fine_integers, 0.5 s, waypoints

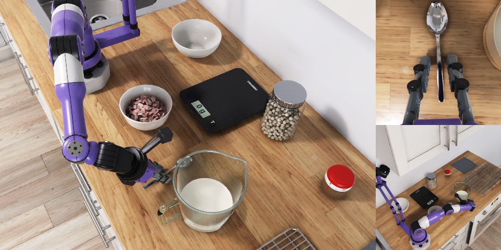R 406 26 20, -4 58 -82, 100 8 0, 22. Camera 813 -199 770, -51 37 -78, 53 85 5
40603,2570,1966,-17862,-19348,-5732,2180

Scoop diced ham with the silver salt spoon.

40654,2520,1795,-18005,-19271,-5664,0
